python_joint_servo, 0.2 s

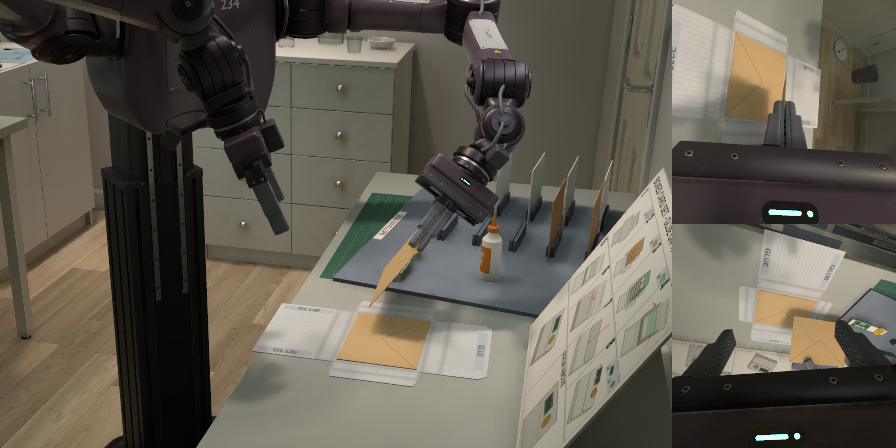R joints 126 45 -122 122 -50 11 110, 457 -89 204, 20 33 -92, -86 52 0, 110. L joints 87 54 -100 93 -44 32 -80, 525 112 131, 1 -73 -68, -62 -54 57, 0. Torso joints 733. Base. Camera 1375 -699 600, -74 57 -36, 61 79 2
right.servo_j([2.203, 0.794, -2.127, 2.136, -0.873, 0.198, 1.911])
right.gripper.move(0.110)
left.servo_j([1.522, 0.940, -1.753, 1.630, -0.760, 0.560, -1.391])
left.gripper.move(0.000)
torso.move(0.733)
base.move(0.000, 0.000, 0.000)

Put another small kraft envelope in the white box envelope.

right.servo_j([2.203, 0.795, -2.127, 2.137, -0.873, 0.198, 1.911])
left.servo_j([1.483, 0.799, -1.736, 1.536, -0.722, 0.515, -1.352])
